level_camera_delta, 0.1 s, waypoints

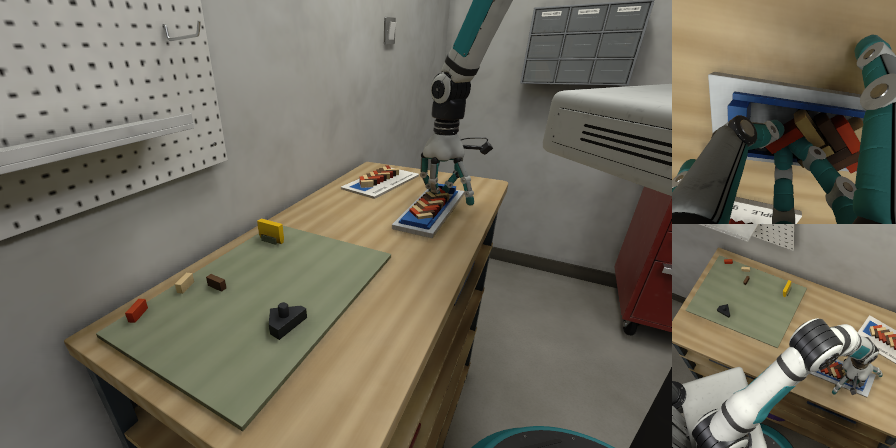R 262 351 890, 0 100 0, -97 0 -24, 10, tips 0 -14 147, 93 -30 143, 7 10 147, -8 10 147, -93 -30 143. Base. Camera 1207, -1 45 90, 100 3 0

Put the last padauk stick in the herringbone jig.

R500500500500500500490t500506497i501500500m500495498r500496498l499500500 B500500500
